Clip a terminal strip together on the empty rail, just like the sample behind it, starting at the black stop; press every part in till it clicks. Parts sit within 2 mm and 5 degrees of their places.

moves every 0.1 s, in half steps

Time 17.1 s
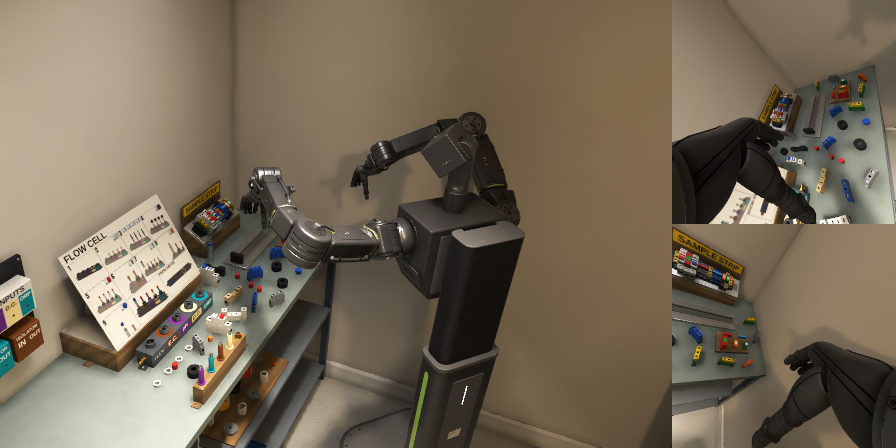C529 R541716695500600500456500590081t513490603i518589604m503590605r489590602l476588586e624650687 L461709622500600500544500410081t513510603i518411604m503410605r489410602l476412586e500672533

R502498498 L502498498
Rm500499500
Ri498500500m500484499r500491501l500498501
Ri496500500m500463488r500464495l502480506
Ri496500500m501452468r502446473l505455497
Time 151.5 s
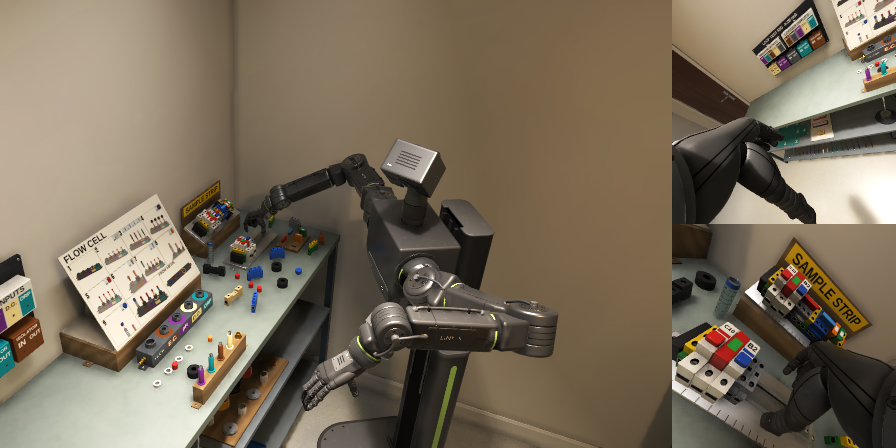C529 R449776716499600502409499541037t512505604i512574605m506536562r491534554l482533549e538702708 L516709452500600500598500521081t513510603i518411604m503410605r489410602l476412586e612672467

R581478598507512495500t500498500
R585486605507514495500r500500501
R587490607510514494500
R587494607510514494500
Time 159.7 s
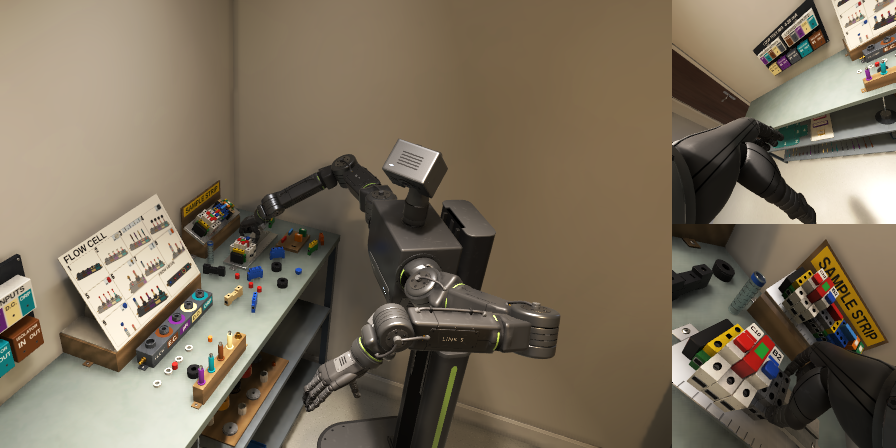C529 R444782710504599513406499535024t511514604i512564605m506537553r492535548l482535543e529702705 L517709451500600500598500521081t513510603i518411604m503410605r489410602l476412586e612672467

R503534505t506541483
R503536507
hold
hold
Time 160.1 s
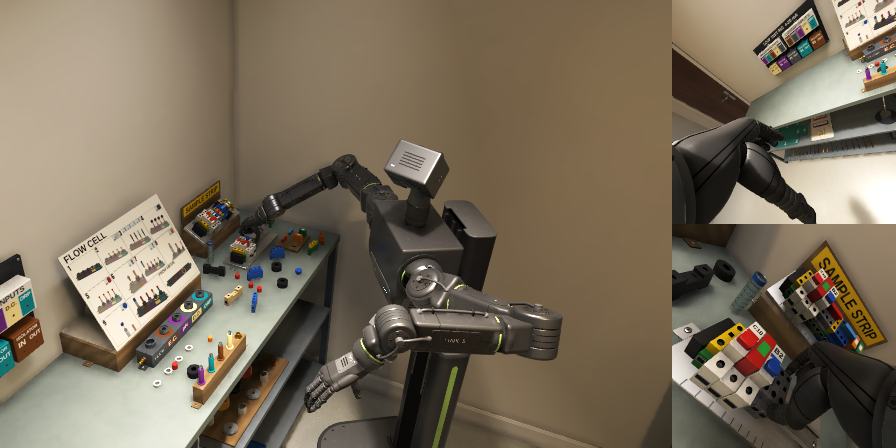C529 R444782710503599514406499535023t510516604i511566604m506537553r491536547l482535543e528703705 L518709451500600500598500521081t513510603i518411604m503410605r489410602l476412586e612672467

hold
R499520506
R499506506t505531490i506467490
R497500505t502511498i502488499
R497498503t500499500i500501500
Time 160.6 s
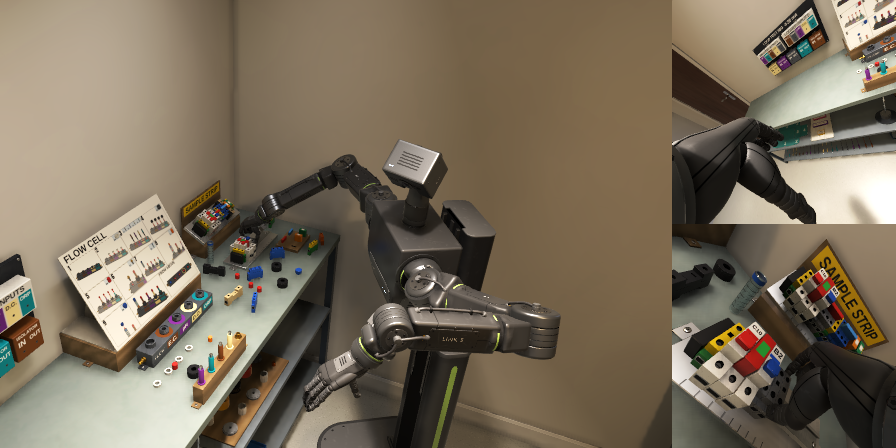C529 R444782710504599513406500534024t511514604i511565604m506537553r491536547l482535543e529703705 L517709451500600500598500521081t513510603i518411604m503410605r489410602l476412586e612672467

R500498502i500503500
R502498502t499500500i499504500
Rt499500500i500503500
Rt500496499i500506500m500500501r500499501l500499501
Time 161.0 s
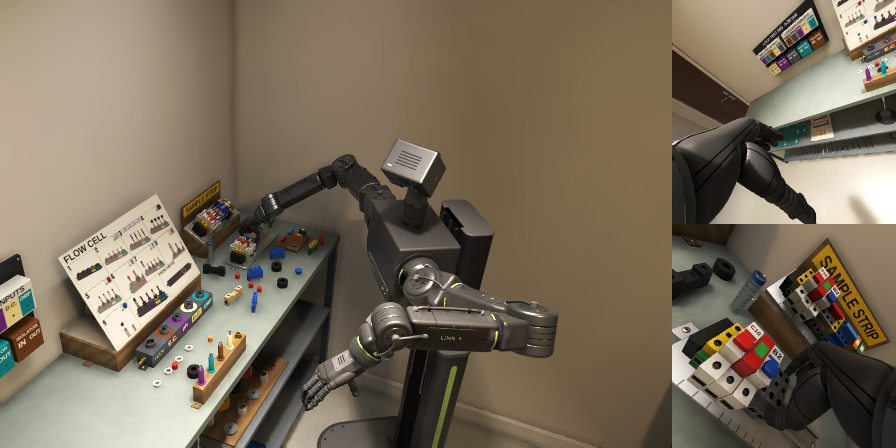C529 R444782710505599513406501534029t511511604i511568604m506537553r491536547l482535543e529702705 L516709452500600500598500521081t513510603i518411604m503410605r489410602l476412586e612672467

Rt501492500i501506501m500499505r500500503
Ri501503501m500500505r500499503l500499503
Rt501497501i501500501m500500505r501498504l501498504
R506490499500498500500t501501500m500500505r500499505l501499505
